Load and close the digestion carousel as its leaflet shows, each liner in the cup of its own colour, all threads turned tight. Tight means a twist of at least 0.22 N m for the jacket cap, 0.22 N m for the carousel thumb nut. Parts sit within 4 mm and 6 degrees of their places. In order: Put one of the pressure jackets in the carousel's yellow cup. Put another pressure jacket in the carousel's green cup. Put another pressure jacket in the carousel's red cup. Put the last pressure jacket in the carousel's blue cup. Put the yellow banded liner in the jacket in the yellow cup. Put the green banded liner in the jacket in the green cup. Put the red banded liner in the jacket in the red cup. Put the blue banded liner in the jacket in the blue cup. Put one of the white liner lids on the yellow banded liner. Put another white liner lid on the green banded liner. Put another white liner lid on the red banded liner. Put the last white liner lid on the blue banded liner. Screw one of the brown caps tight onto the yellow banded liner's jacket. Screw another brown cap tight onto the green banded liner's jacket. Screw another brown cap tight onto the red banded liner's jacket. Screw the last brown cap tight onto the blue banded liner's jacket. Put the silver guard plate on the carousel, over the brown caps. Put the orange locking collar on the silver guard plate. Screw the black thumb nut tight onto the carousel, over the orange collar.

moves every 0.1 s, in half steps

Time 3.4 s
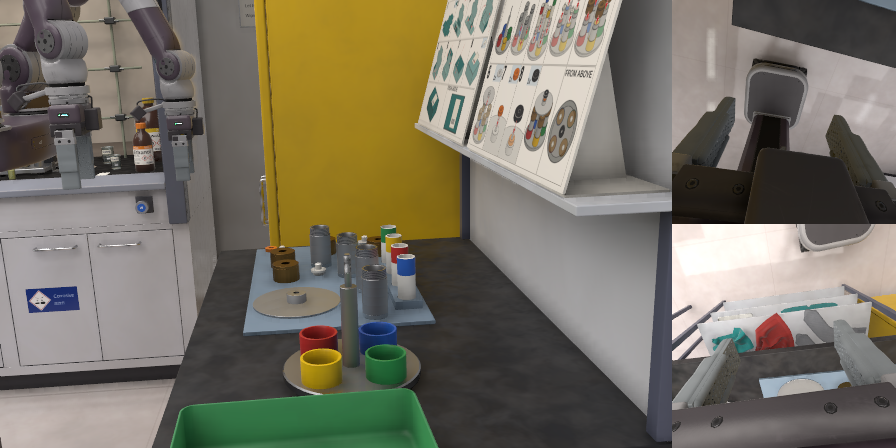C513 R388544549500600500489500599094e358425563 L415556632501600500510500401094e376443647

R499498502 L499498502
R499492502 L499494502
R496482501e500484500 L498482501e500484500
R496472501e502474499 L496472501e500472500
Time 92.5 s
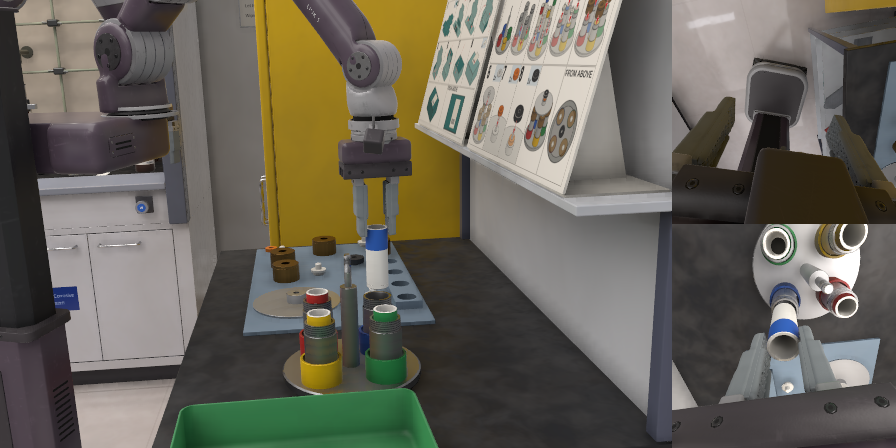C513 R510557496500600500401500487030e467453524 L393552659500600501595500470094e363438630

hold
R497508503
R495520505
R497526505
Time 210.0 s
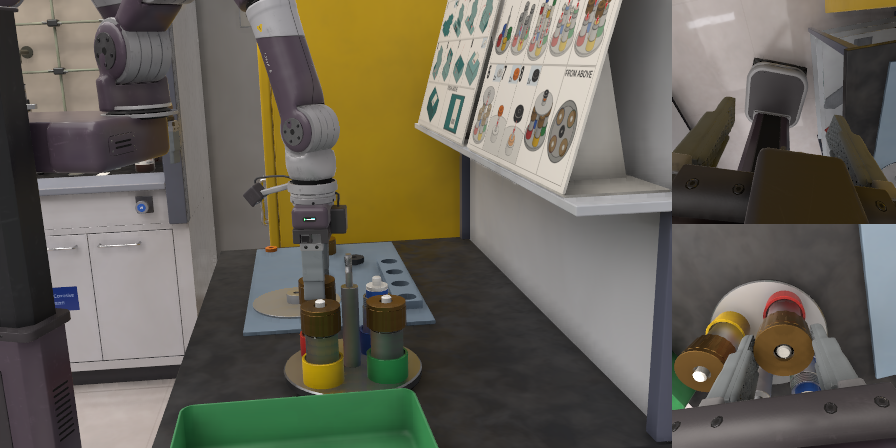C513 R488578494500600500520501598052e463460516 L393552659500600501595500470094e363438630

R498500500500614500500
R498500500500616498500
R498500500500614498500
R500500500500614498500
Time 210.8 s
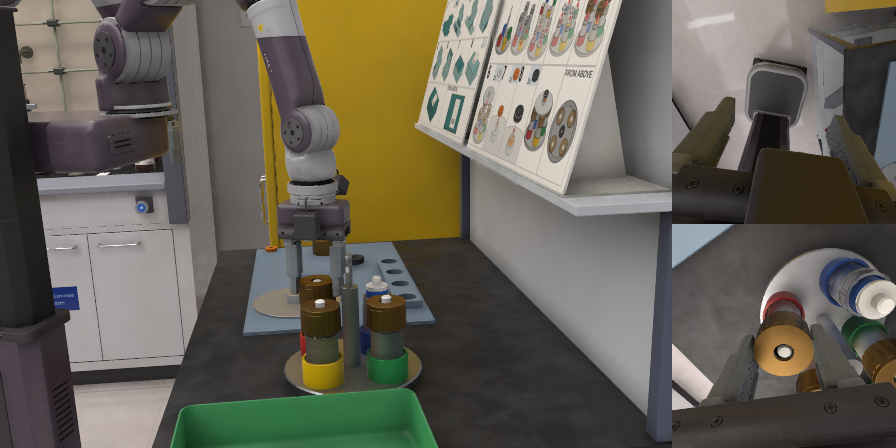C513 R488578494500600500593500464052e464459515 L393551659500600501595500470094e363439630

R500500500500614500500
R500500500500614500500
R500500500498616498500
R500500500498614500500
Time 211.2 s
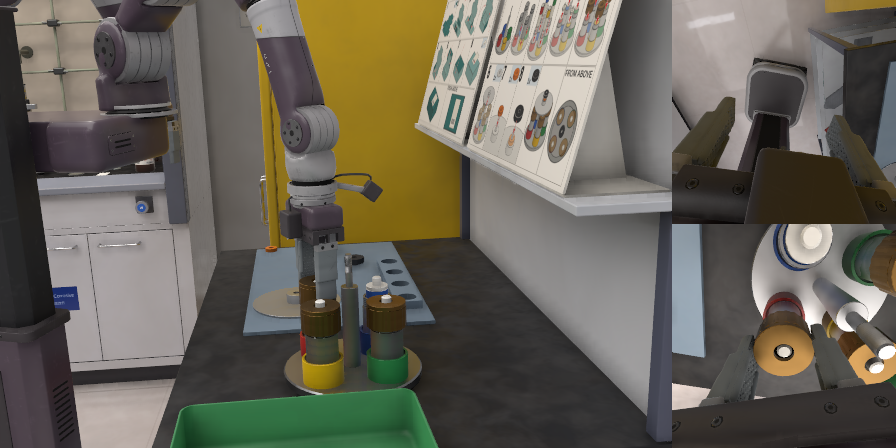C513 R488578494500600500543500410052e464460515 L393552659500600501595500470094e363439630

R500500500500612500500
R500500500500600498500
R500500500498582500500
R500500500500546500500
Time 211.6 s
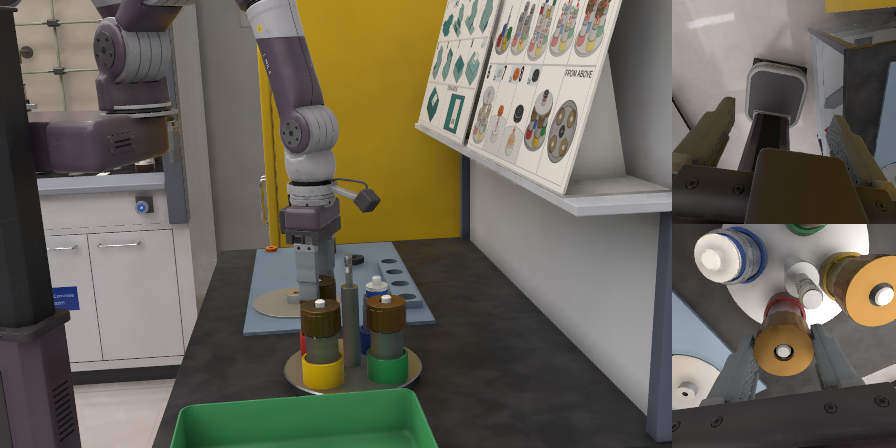C513 R488578494500600500460500408052e464460515 L393552659500600501595500470094e363439630

R500500500500516500500
hold
hold
R498496500500500500500
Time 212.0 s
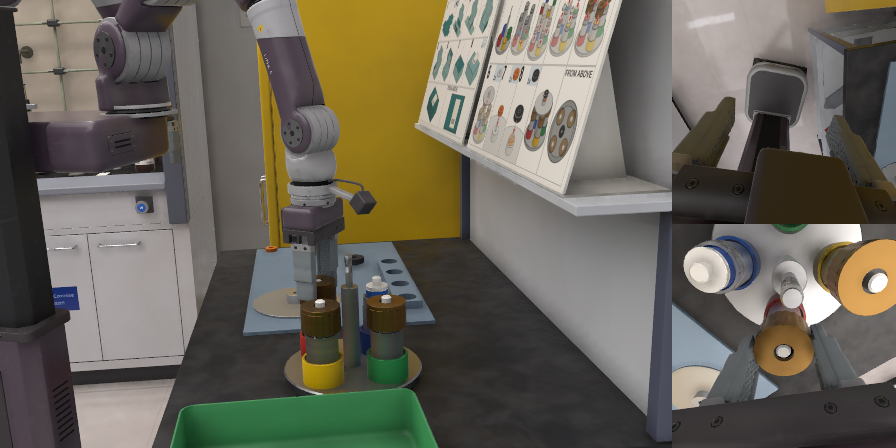C513 R488578494500600500453500411052e464460515 L393552659500600501595500470094e363439630

hold
hold
hold
R498498500500500500510
R498498500500500500508
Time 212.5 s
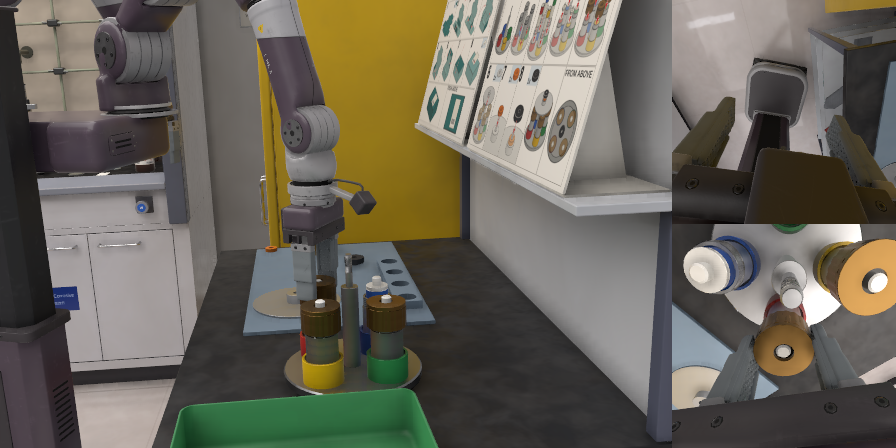C513 R488578494500600500453500412062e464460515 L393551659500600501595500470094e363439630

R498498500500496500500
R498498500500470498500
R498498500500438498500
R498498500500412500500
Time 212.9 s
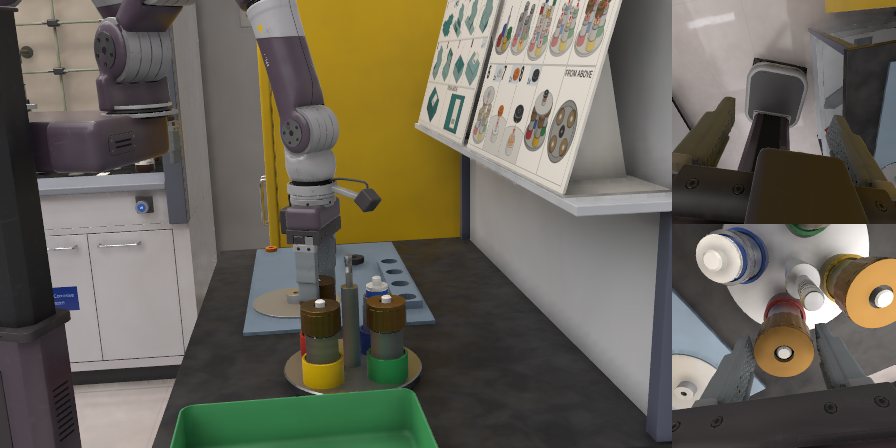C513 R489578494501600500475500403060e464459515 L393551659500600501595500470094e363439630

R498498500500394500500
R498498500500388500500
R498498500500386500500
R498498500500386498500
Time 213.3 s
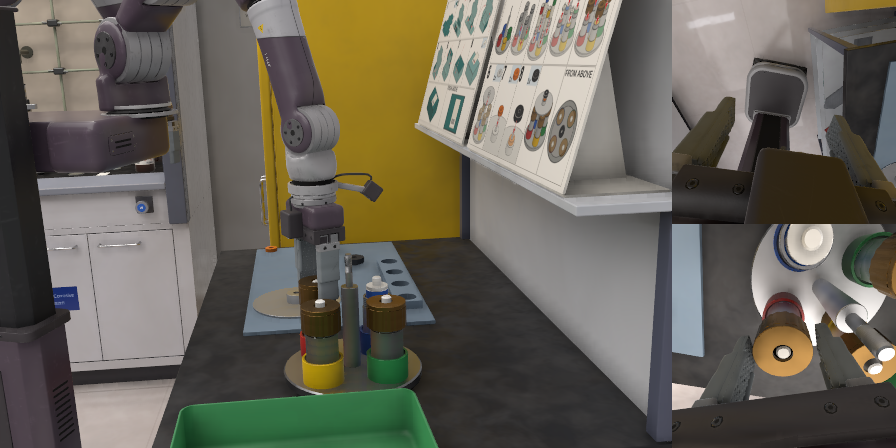C513 R488578494500600500554500416060e464459515 L393551659500600501595500470094e363439630

R498498500500386498500
R498498500500386500500
R498498500500386500500
R498500500500384500500
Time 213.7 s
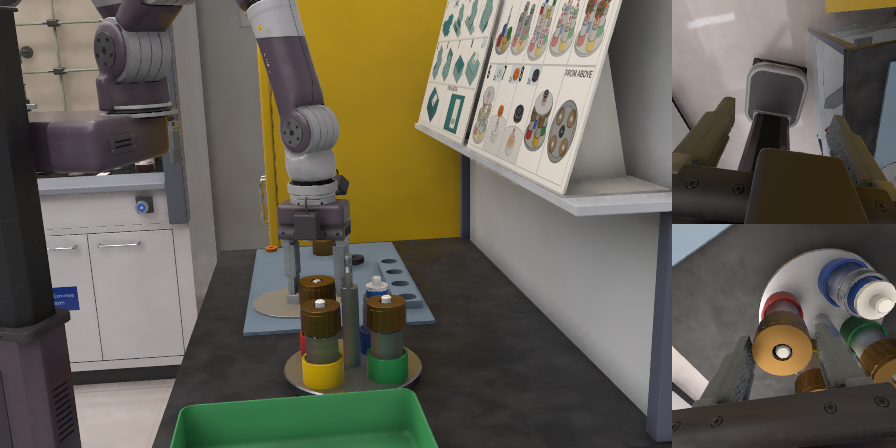C513 R489578494501600500599499486060e464459515 L393552659500600501595500470094e363439630

R498498500500384500500
R498498500500386500500
R498498500500386500500
R496498501500384500500
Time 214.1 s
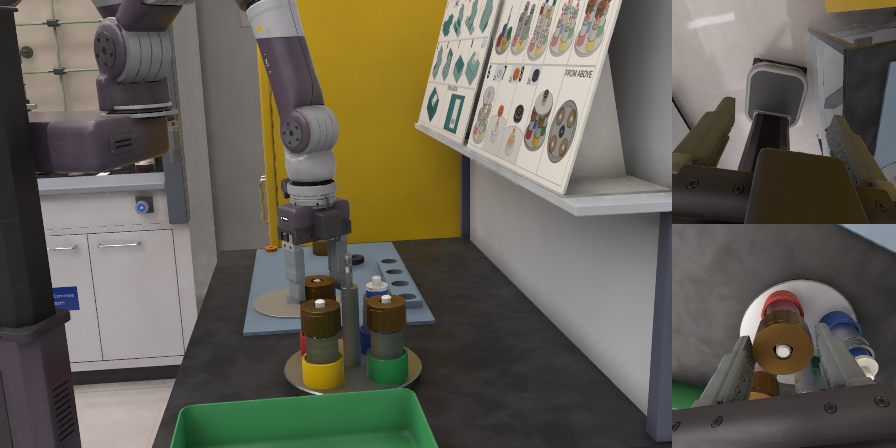C513 R489578494501600500582499558060e464460515 L393552659500600501595500470094e363439630

R498498500500384500500
R498498500500386500500
R498498500500386500500
R498498500500386500500
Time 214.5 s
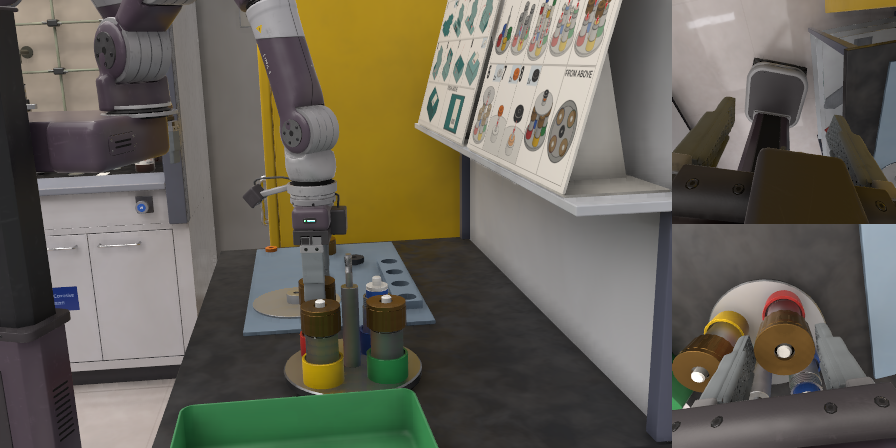C513 R488578494500600500498500600060e464460515 L393551659500600501595500470094e363439630

R498498500500386500500
R498498500500386500500
R498498500500384498500
R498498500500384498500
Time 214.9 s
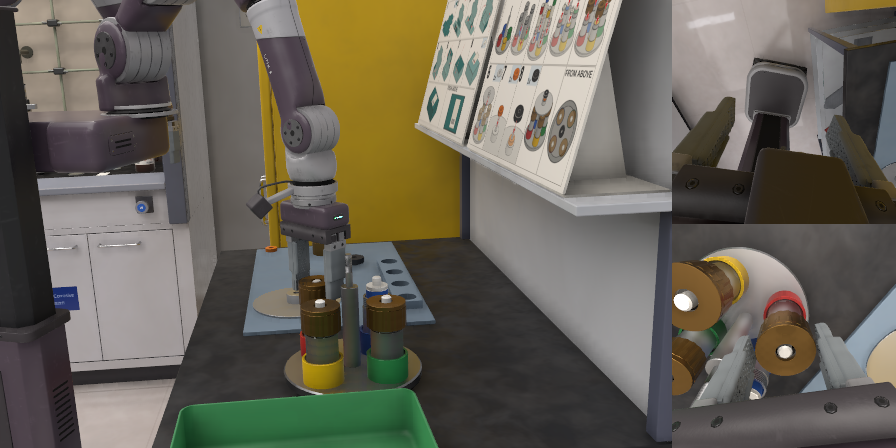C513 R489578494500600500430500571060e464460515 L393552659500600501595500470094e363439630

R498498500500386498500
R498498500500386500500
R498498500500386500500
R498498500500398498500
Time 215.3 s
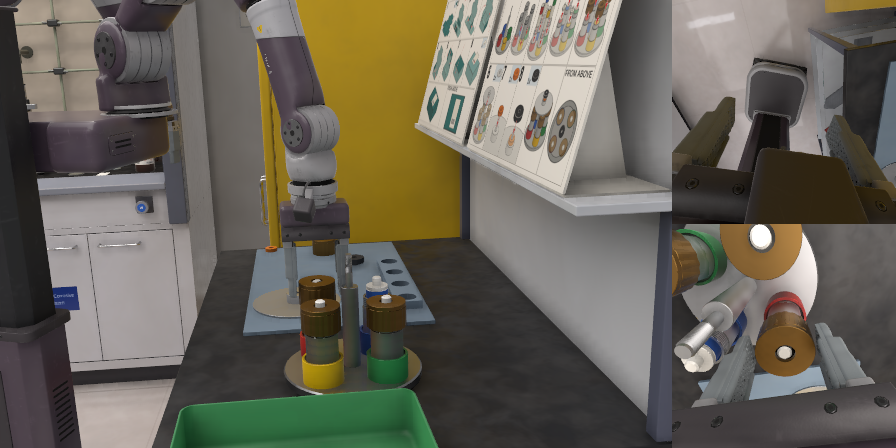C513 R489578494500600500402500482060e464460515 L393551659500600501595500470094e363439630

R498498500500414498460
R498498500500446500460
R498498500500478500490
R498500500500496500490
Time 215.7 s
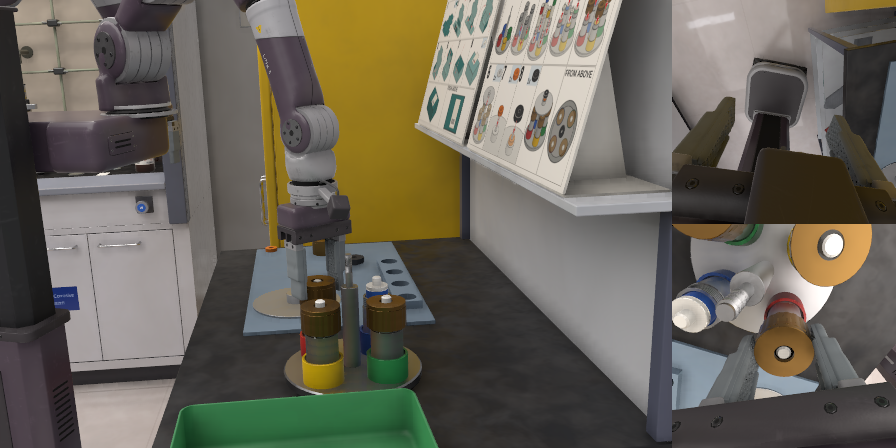C513 R489578494501600500418501443053e463460515 L393551659500600501595500470094e363439630

R498500500500502500490
R498500500498528500500
R498500500500562500500
R498502500500588500500
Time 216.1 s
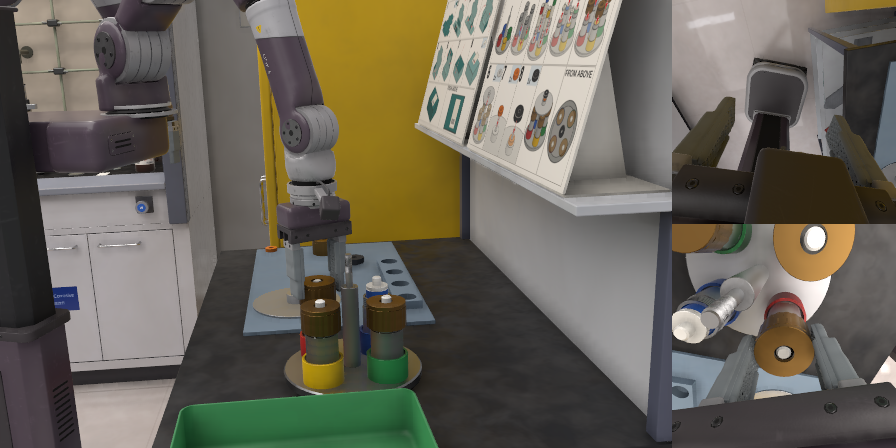C513 R488578494501600500407501462053e463460515 L393552659500600501595500470094e363439630

R498502502500606502500
R498504502500614502500
R498504502500616502500
R500504502500614500500
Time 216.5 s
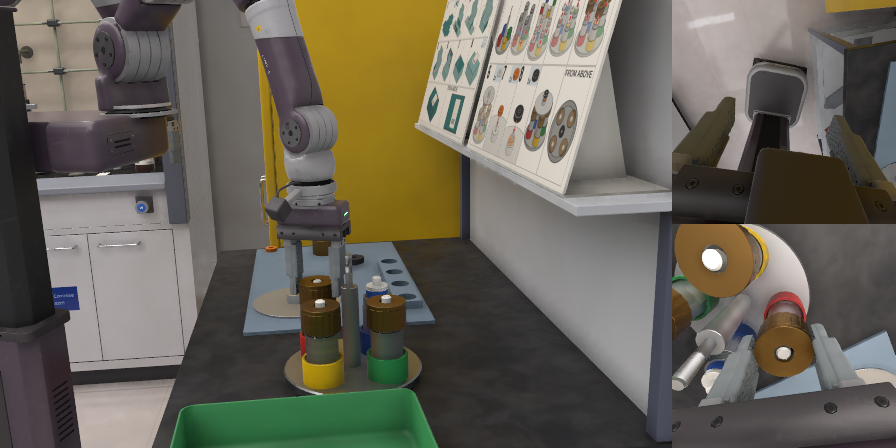C513 R488578494501600500409501542053e464460515 L393552659501600501595500470094e363439630

R500504502500614500500
R500504500502616500500
R500504500502616500500
R500504502500616500500
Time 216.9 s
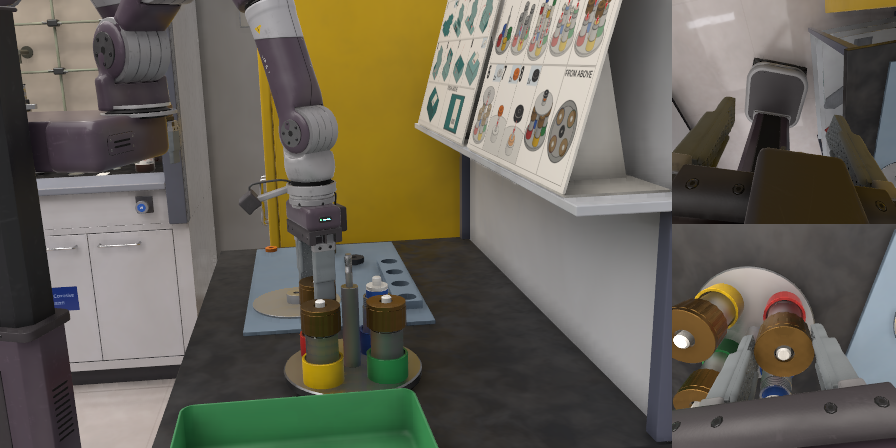C513 R488578494500600500463500593053e464460515 L393552659500600501595500470094e363439630

R500504502500616500500
R502504500502614500500
R502504500502614500500
R500504500500616498500
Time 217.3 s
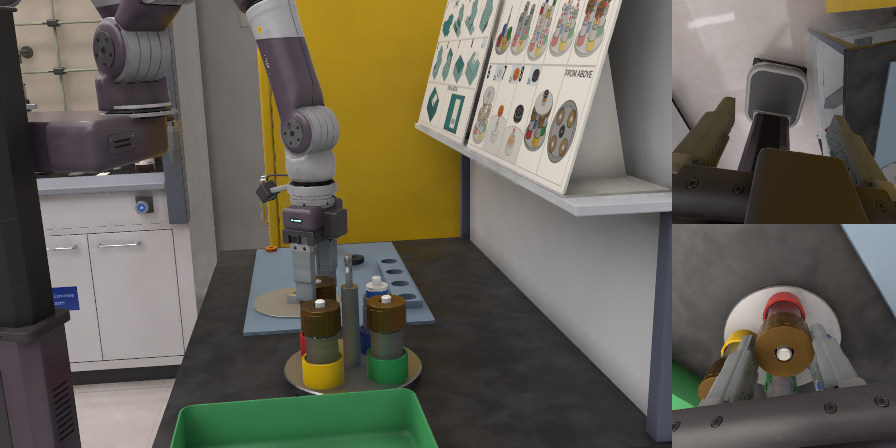C513 R488579494500600500556500583053e464460515 L393552659501600501595500470094e363439630

R500504500500616498500
R502504500500616498500
R502504498500616500500
R500504498500616498500
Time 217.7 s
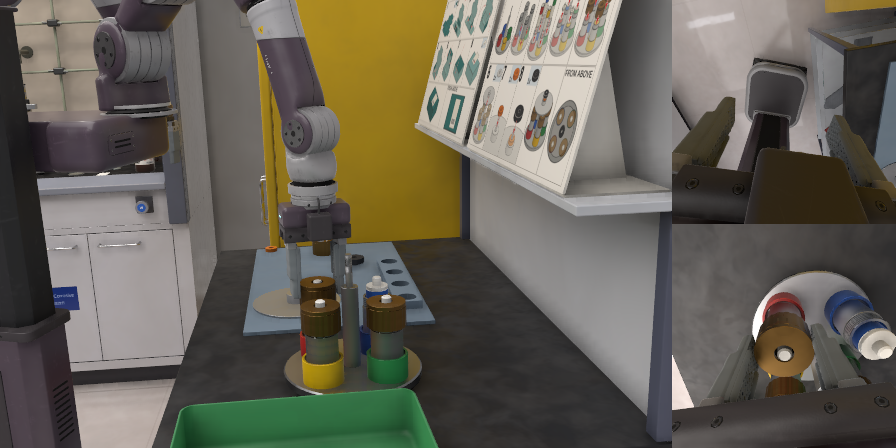C513 R488579495499600500599501511053e464460515 L393552659500600501595500470094e363439630

R500504498500616498500
R500504498500614498500
R500504498500614498500
R498504498500616498500
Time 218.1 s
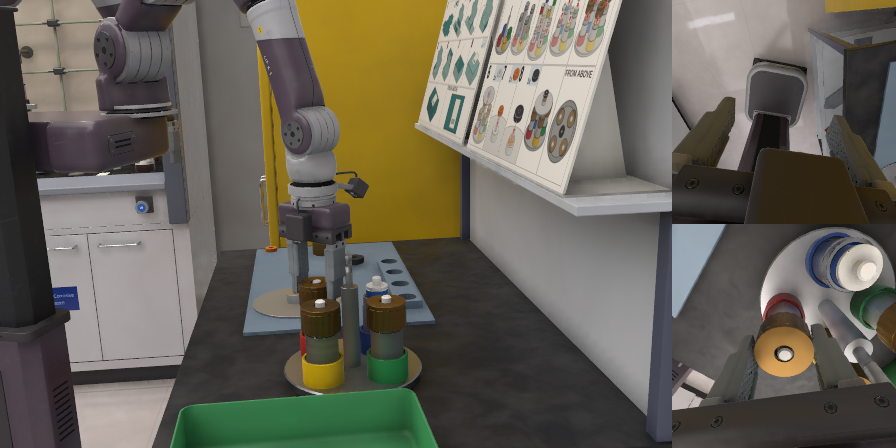C513 R488579495500600500574500432053e464460515 L393552659500600501595500470094e363439630

R498504498500616500500
R498504498500616500500
R498504498498614500500
R498504500498604500500
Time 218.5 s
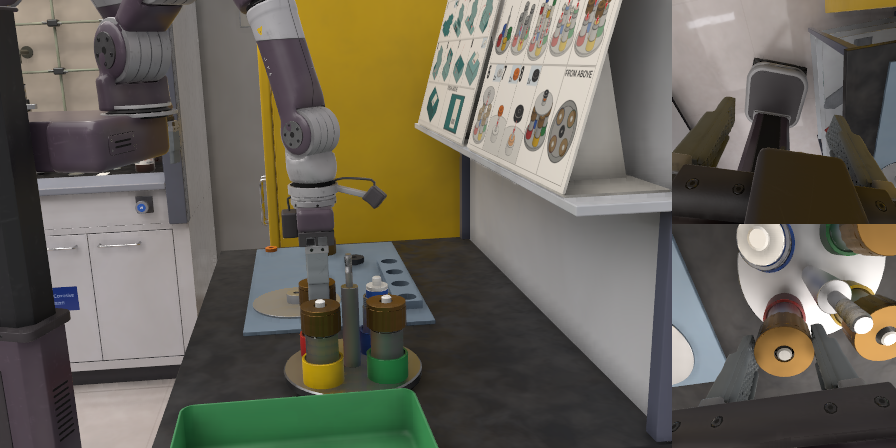C513 R489579494500600500496500400053e464460515 L393552659500600501595500470094e363439630

R498502500500588500500
R496502501500556500500
R496502501498522500500
hold
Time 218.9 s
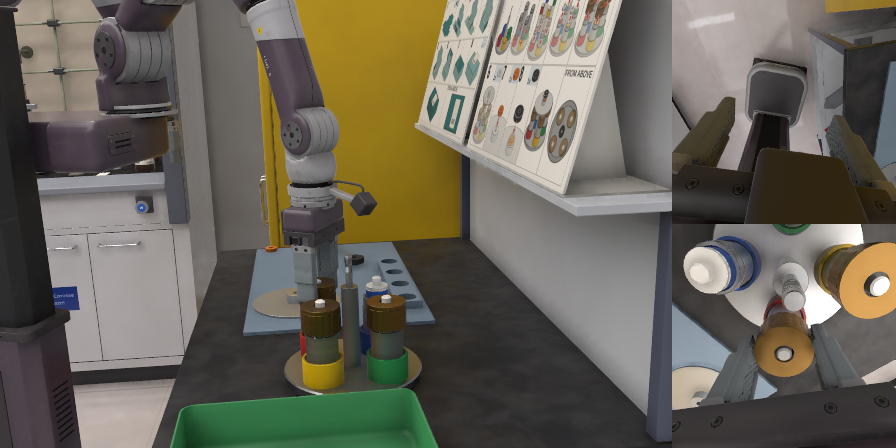C513 R489579494500600500454500411053e464460515 L393551659500600501595500470094e363439630

R498502500500500500500
hold
hold
R498498500
